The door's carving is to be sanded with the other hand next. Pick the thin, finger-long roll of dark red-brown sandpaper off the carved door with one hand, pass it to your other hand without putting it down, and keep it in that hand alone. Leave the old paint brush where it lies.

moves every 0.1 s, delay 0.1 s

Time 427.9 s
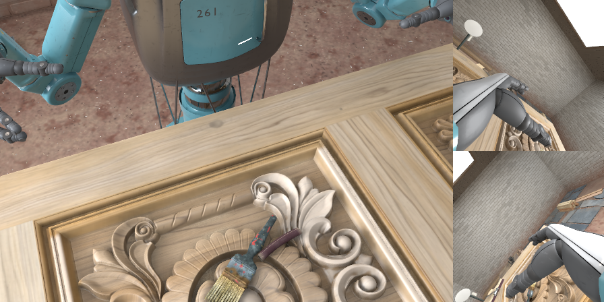C553 R431624369595502468468514406096t515488623i521606624m504606625e403685442 L589626404424501435435502576096t515512623i521394624m504394625e597679503

hold
Lm500502500
Li498500500m500519499
Li496500500m500544485
Li495500500m501556462
Lm502543456
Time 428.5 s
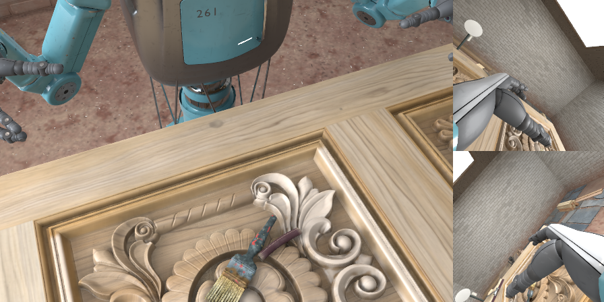C553 R431624369595502468468514406096t515488623i521606624m504606625e403685442 L589626404424501435435502576087t515512623i519395624m504426618e597679503

Li498500500m502519467
Lm501505486
Lm500502493
Li499501500m500500495
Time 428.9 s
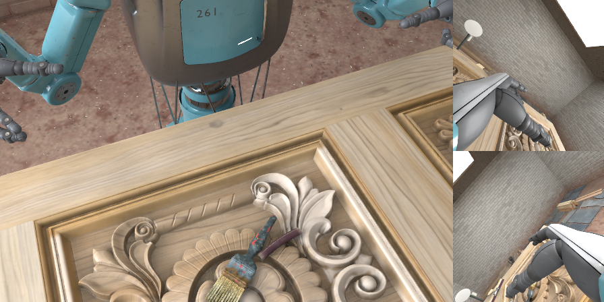C553 R431624369595502468468514406096t515488623i521606624m504606625e403685442 L589626404424501435435502576072t515512623i516395624m506456579e597679503

R505501499499499502500t500506501i500494501m500494500 L495501495501500499500t500494501i499506501
R512503498497497505500t500511501i500489501m500488500 L487502488503500496500t500489501i500511501
R520505496495495508500t500511501i500488501m500488500 L478505479505501493500t500488501i500514501
R527507494493493510500t500512500i500488500m500488500 L471508473507501491500t500487500i500513500
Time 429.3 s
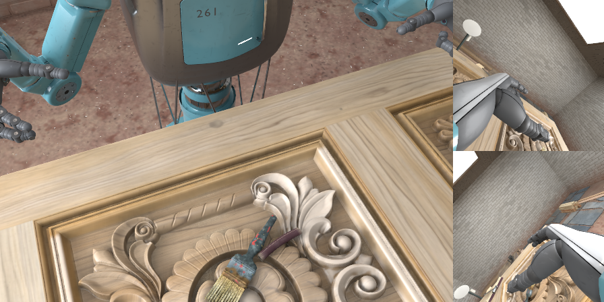C553 R433625369595505469469511406092t515493624i521599626m504601625e403685441 L586627401424504435435503576063t515507624i515401625m506456574e598679501

R532508493492492512500t500512500i500489500m500488500 L466512469509501490500t500488500i500513500
R534509494491492513500t500512500i500489500m500488500 L465515467509501489500t500487500i500512500
R534509494491492514500t500513500i500489500m500488500 L466518467509501489500t500486500i500513500
R535509494492492513500t500511500i500489500m500488500 L467521468509501489500t500488500i500512500
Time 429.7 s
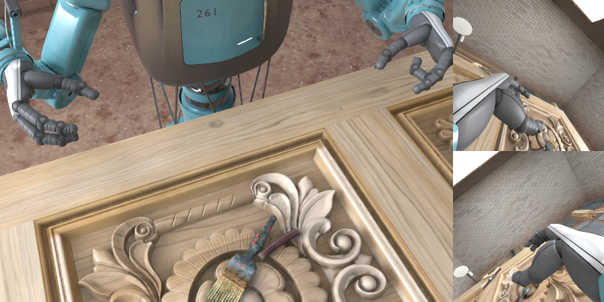C553 R448629366596520480481494402059t515510624i521583626m504584625e404685439 L571633387425525438437503578037t515490624i515420625m506456574e600676488

R535509493492492513500t500510500i500489500m500488500e501496484 L467524470509501489500t500490500i500511500
R534508494491491513500t500508500i500494500m500495500e502495482 L468527471509501489500t500491500i500505500
R534508494491491513500t500502500i500496500m500496500 L470529471509501489500t500502500i500501500
R535508494492492513500t500503500i500498500 L471531472509501488500t501491498i501512497m500500499
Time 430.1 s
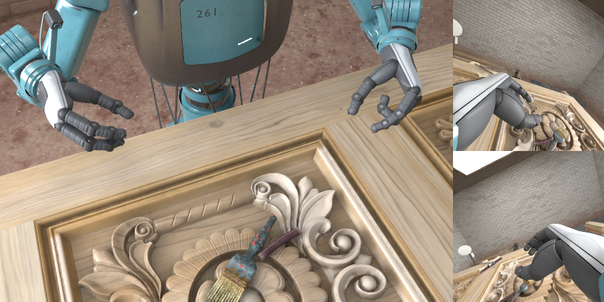C553 R461633364593535487494480402037t515520624i521572626m504572625e404683432 L559643376429542443438502579020t515479624i515431625m506456574e595675473

R535508494492492513500i500496499 L472533474509501488500t500499500i500502500m500500501
R535509494491492513500t501509498i500493498m500496499 L473535475509501489500t500494499i500505499m500501500
R535509494491492513500t500502500i500498500m500499500e507491477 L475537477509501489500t501484496i502513496m500500498
R535508495491492513500t500499500i500502501e510491475 L476538478509501489500t500499500i500501500m500500499
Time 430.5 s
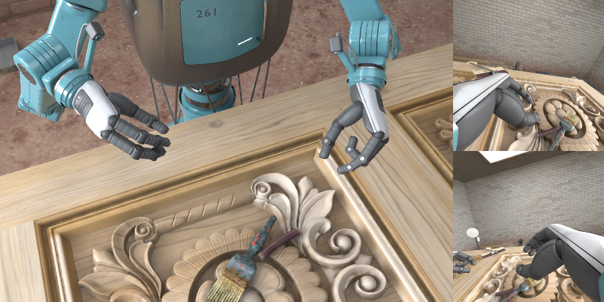C553 R478638362585553493513467406027t516526624i521567624m504569625e404679424 L546660363438563453440502580013t515474624i516436624m506457574e588674461

R535508495492492514500i500504501m500502500e511490474 L478540479509501489500t501492499i501506499m500500498
R535509494492492513500m500501500e513489474 L479542481509501489500t499508502i498489503m500500502e489491481
R535508494491492513500e516489475 L483539484508500490500e492490484
R534508495492492512500e518490477 L487535488507500491500
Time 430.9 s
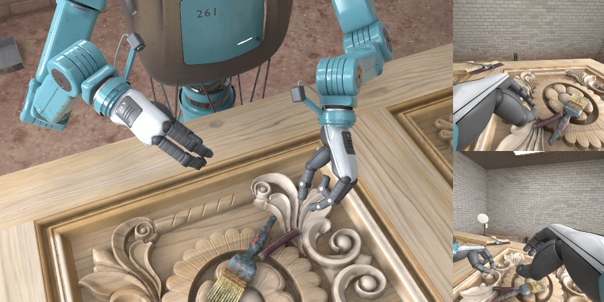C553 R492643359573568495531461414032t515523624i521570625m504570625e409675413 L537678355449578463442501581007t516469623i516438624m506457573e581671453

R528507496493493510500e517491481 L490527492505501494500
R521505497495495508500 L494520496504501496500
R513503498497497504500 L498512498502500497500
L499505499
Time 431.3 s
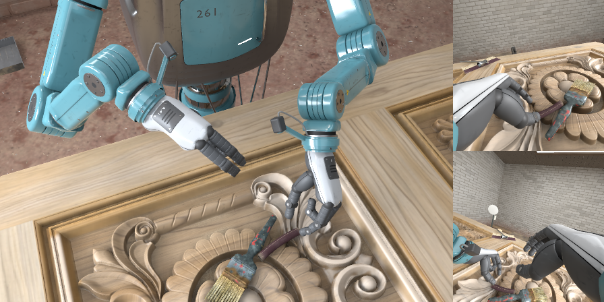C553 R503646358563577495545458421032t515523624i521570625m504570625e416671404 L534689352456584469443500582014t515474624i515433625m506456575e576670448

hold
R500499500500500500500
hold
R500500500
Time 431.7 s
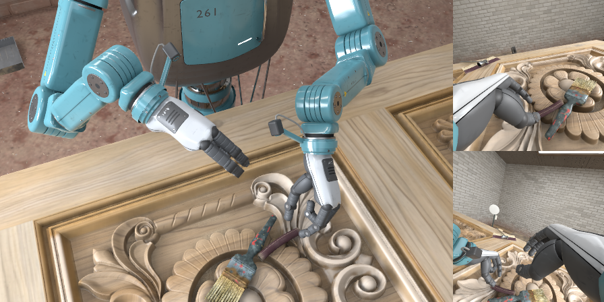C553 R504646357563578495545458421032t515523624i521570625m504570625e417671403 L533689352457585469442500582014t515474624i515433625m506456575e576670448

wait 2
L500501500
L498508499
L496516499
L496517499500501500500
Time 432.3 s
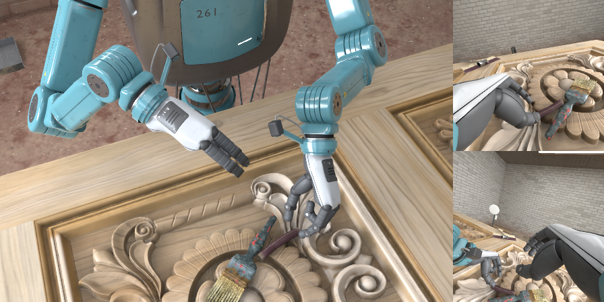C553 R503646357563578495545458421032t515523624i521570625m504570625e417671403 L533691352457585469442500582014t515474624i515433625m506456575e575671448

L497514499
L498511499
L498509499
L499505499
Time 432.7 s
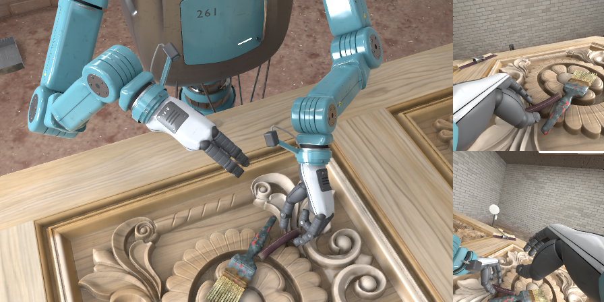C553 R503646357563578495545458421032t515523624i521570625m504570625e417671403 L532697351456585470443500582014t515474624i515433625m506456575e573672450

hold
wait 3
Lt500496500i500505500
hold
Li500505500
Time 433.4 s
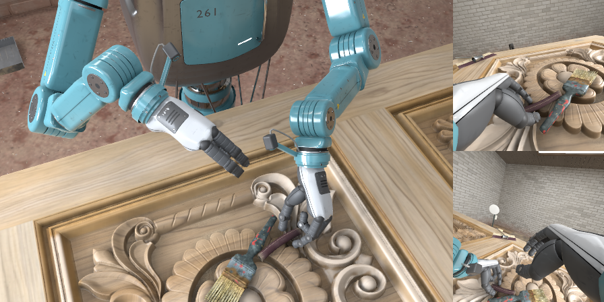C553 R503646357563578495545458421032t515523624i521570625m504570625e417671403 L531698351456585470443500582014t515473624i515434625m506456574e573673450

Lt500497500i501505500
Lt500497500i501505500
Li501505500
Lt499497500i500506500
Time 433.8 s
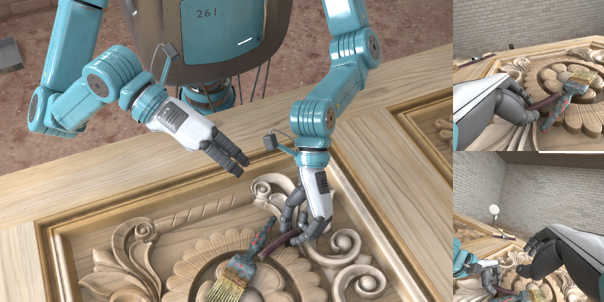C553 R503646357563578495545458421032t515523624i521570625m504570625e417671403 L531698351456585470443500582006t515469624i516440626m506456574e573673450

Lt500498500i500503499m500500499
Lt500494498i501507497m500500497
L500501500t501492497i502509496
Lm500500497
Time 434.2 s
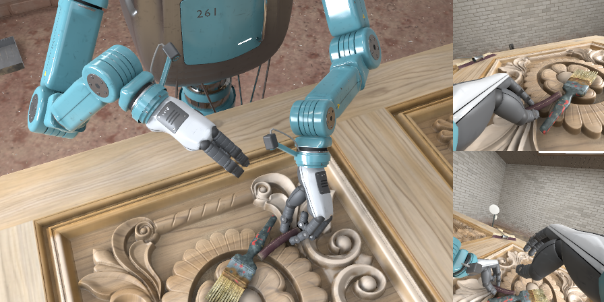C553 R503646357563578495545458421032t515523624i521570625m504570625e417671403 L532698351456585470443500582005t515469624i516442626m506456573e573673450

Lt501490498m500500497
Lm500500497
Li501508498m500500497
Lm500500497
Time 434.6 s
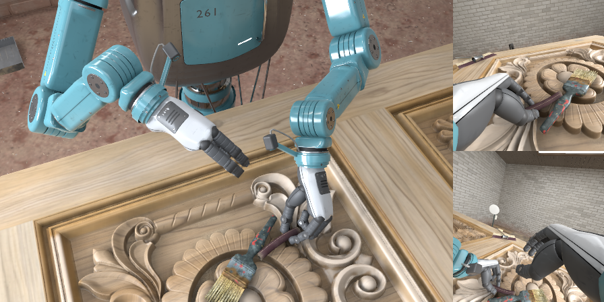C553 R503646357563578495545458421032t515523624i521570625m504570625e417671403 L532698351456585470443500582003t516468624i517443625m506456570e573673450

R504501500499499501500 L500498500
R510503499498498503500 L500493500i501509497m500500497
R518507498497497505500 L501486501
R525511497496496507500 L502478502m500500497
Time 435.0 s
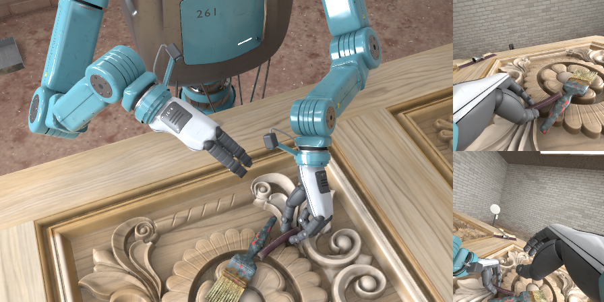C553 R505646357561579495547458423032t515523624i521570625m504570625e418670403 L532697351456585470443500582003t516467624i516442626m506456567e573672449

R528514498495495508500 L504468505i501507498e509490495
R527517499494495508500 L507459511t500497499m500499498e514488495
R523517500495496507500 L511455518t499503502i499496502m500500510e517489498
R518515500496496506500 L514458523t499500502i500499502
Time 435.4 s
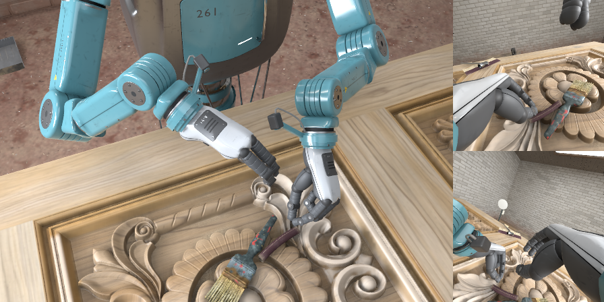C553 R516652356553585493557459429032t515523624i521570625m504570625e425669399 L533684354456585469443500582000t516461623i517449624m506456564e577669448

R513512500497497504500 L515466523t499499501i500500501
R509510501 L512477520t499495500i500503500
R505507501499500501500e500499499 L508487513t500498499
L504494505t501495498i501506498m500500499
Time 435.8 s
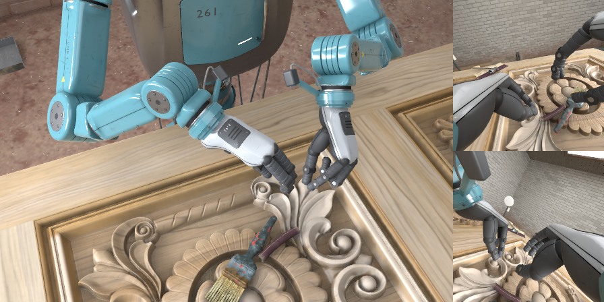C553 R522658356548587491562459433032t515523624i521570625m504570625e429669398 L539670363456585469443500582000t515461625i517448626m506456574e584666449

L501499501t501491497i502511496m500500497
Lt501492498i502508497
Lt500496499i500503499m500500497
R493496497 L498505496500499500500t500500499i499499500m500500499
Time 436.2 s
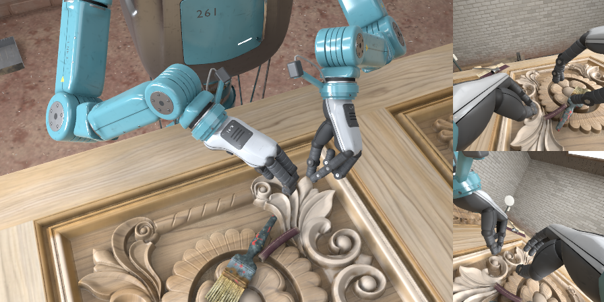C553 R522659357547588491563459433032t515523624i521570625m504570625e429669398 L540668364456585470443500582000t515460624i517450625m506456572e585666450

R485492494 L495511492t500508500i498490501m500500502
R477488491 L491519488500498500500t500514500i498481501m500500504
R472485489 L490524486500497500500i499484500
R475486490 L489528484500496500500i499491499
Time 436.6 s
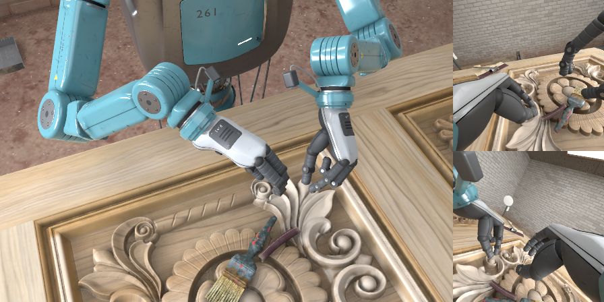C553 R517656354547588491562459433032t515523624i521570625m504570625e424667397 L538672361457585469442500581003t515466624i516441626m506456573e582667449

R482490493 L488531483500496500500
R490495496 L489532485
L490532487
L492528490499499500500e491504500
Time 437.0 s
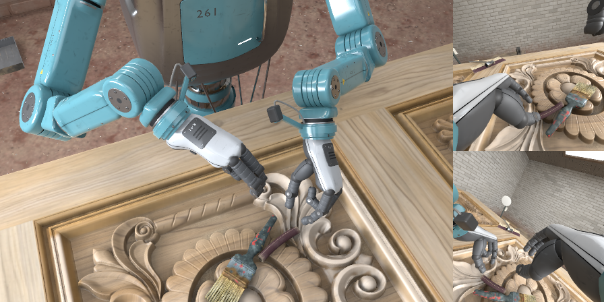C553 R509651351547588491562459433032t515523624i521570625m504570625e418663396 L533685355458585468438499578015t515474624i515433625m507456574e575671448

Re503503501 L495523494
L497516497
L498511499
R500500500 L498508499
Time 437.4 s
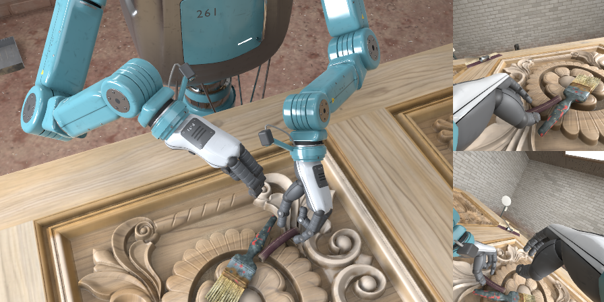C553 R509651351547588491563459433032t515523624i521570625m504570625e419664396 L531695351459585467437500578015t515474624i515433625m507456574e572672449

L499508499
hold
hold
L500500500
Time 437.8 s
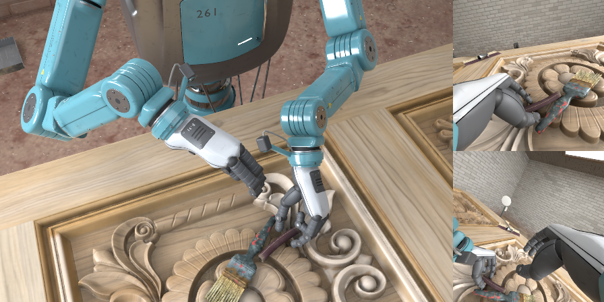C553 R509651351547588491563459433032t515523624i521570625m504570625e419664396 L530698351459585467437500578015t515474624i515433625m507456574e571673449

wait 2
Lt500495500i500504500
hold
Lt500495500i500504500
Lt500496500i500504500
Lt500496500i500504500
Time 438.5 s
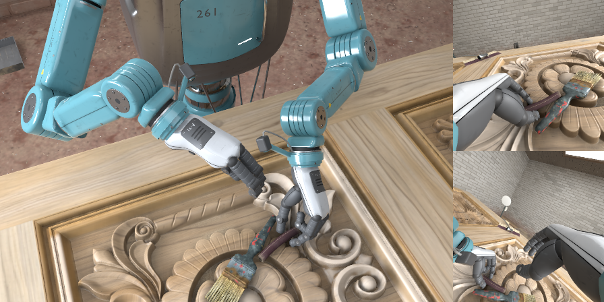C553 R509651351547588491563459433032t515523624i521570625m504570625e419664396 L530698351459585467437500578009t515470624i515436625m507456574e571673449

Li501504500
Lt500496500i501505500
Lt500498499i500503499
Lt501494498i501506498m500501497
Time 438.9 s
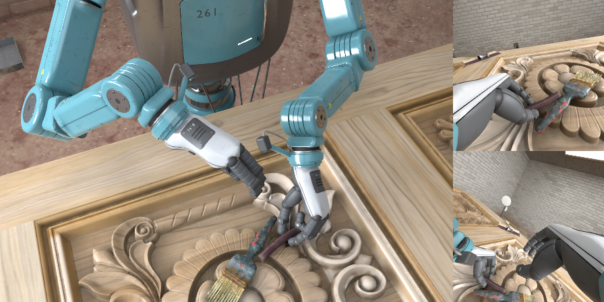C553 R509651351547588491563459433032t515523624i521570625m504570625e419664396 L530698351459585467437500578005t515467625i516439626m507456574e571673449

Lt501492497i501508497
Lm500500497
Lt501491498i501508498m500500497
Lm500500497
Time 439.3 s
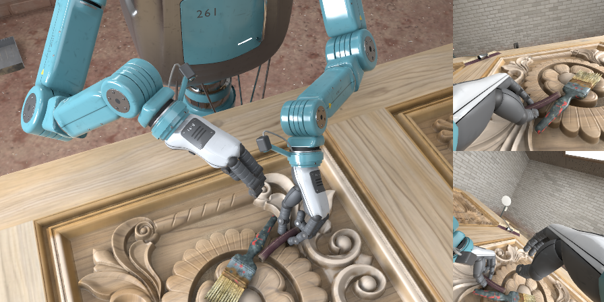C553 R509651351547588491563459433032t515523624i521570625m504570625e419664396 L530698351459585467437500578003t515466624i516441625m507457572e571673449

Lm500500497
Lm500500497
R502500501 L500498500
R507499504499499501500 L500493500m500500497
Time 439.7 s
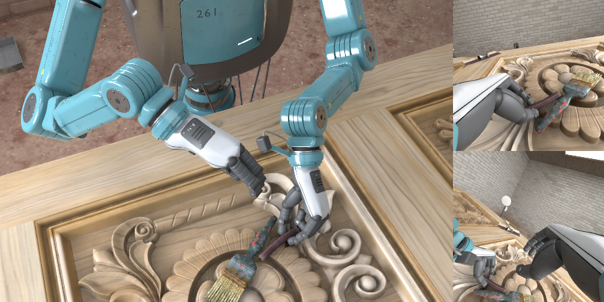C553 R509651351547588491563459433032t515523624i521570625m504570625e419664396 L530698351459585467437500578003t515466624i516441625m507456568e571673449

R513499507 L501486500
R518501509498499502500 L501478502m500500497
R521505508498499502500 L504469506
R521509507498499502500 L508460511
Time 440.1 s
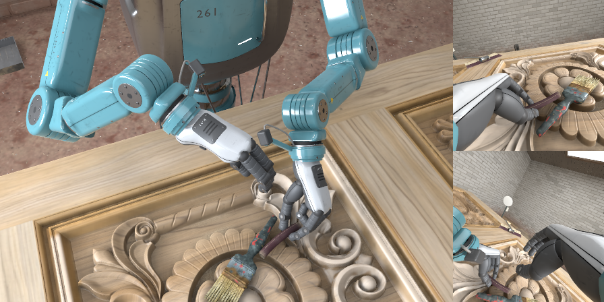C553 R513651354546588490564459435032t515523624i521570625m504570625e422664395 L531693351459585466437500578003t515466624i516441625m507456565e571672448

R518512505498499502500 L512456517m500499498e517489497
R513512503 L515457523
R510510502499499501500e502500500 L517465524e521491503
R507509502e498497498 L514476520e520491503
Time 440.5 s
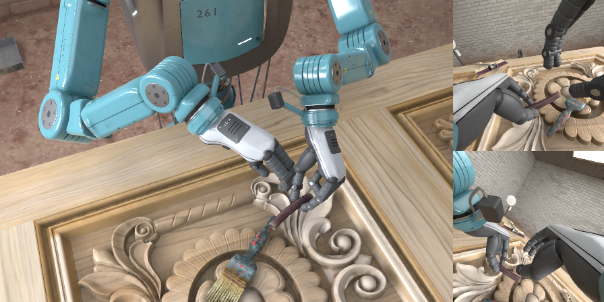C553 R521656356544589488566459437032t515523624i521570625m504570625e428665395 L535675358459585466437500578003t515466624i516441625m507455563e578668447

R504506500e497497498 L510486514
R502503499 L505494507
hold
hold
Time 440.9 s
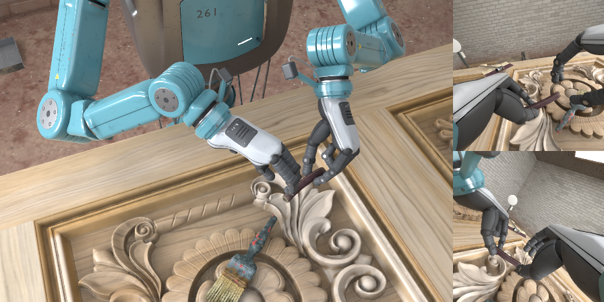C553 R523659356543589488567459437032t515523624i521570625m504570625e427664395 L540668365459585466437500578003t515466624i516441625m507455563e584666449

hold
hold
R505507502500499500500t500501500
R510514502501499499500t500508499i500495499m500498500
R512517502t500502500i500498500
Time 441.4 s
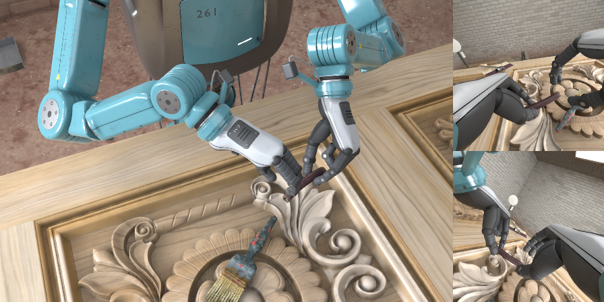C553 R524661356543589489567460438032t515523624i521570625m504570625e427665395 L540668365459585467437500578003t515466624i516441625m507455563e584666449

R511516501501499499500t500506499i500496499
R509514500t501514496i500491498m500494498
R506511499t500502500i500499500m500499500
R503506499t501507498i500496499m500497499
